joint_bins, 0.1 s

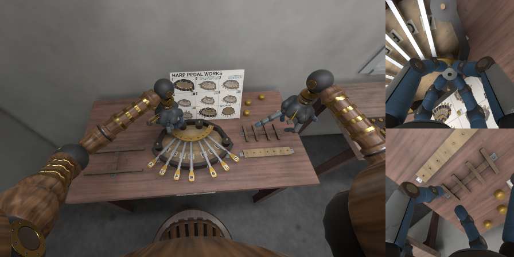R joints 86 56 -91 110 58 -100 19, 549 -498 199, 0 0 -100, 100 3 0, 38, tips 0 -29 179, 143 0 160, 0 28 179, -146 0 158. L joints 36 44 -83 99 -135 101 140, 622 68 131, 0 0 -100, 9 100 0, 22, tips 0 21 178, 21 0 179, 0 -21 178, -21 0 179. Torso joints 524. Base. Head -4 58. Camera 105 -8 934, 52 -4 -85, -8 -100 0

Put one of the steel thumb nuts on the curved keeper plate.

128 128 128 128 128 128 128 50 128 128 128 128 128 128 128 128 128 128 128 128 128 128 128 128 128 128 128 10 128 128 128 128 128 128 128 128 128 128 128 128 128 128 128 128 128 128
